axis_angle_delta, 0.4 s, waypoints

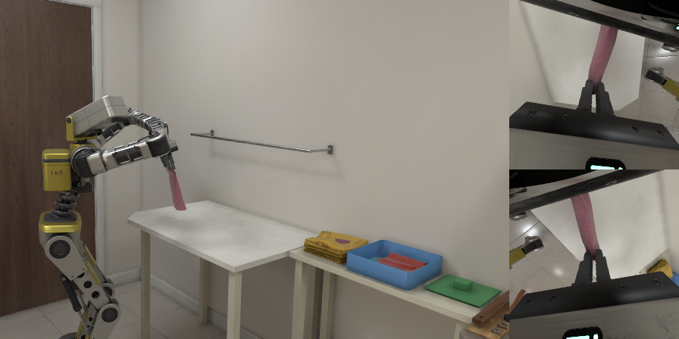R 432 -52 302, 33 0 -94, 94 0 33, 8. L 431 50 303, 34 1 -94, -94 -1 -34, 8. Base. Camera -45 -2163 649, 39 91 -16, 92 -39 4

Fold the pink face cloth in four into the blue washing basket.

right position: 0.0 -0.1 0.0; rotation: -0.19 -0.35 -0.92 0.7; gripper: 0.6
left position: -0.1 0.0 0.0; rotation: 0.14 -0.45 -0.88 1.0; gripper: 0.7
base: 0.0 0.0 -13.4
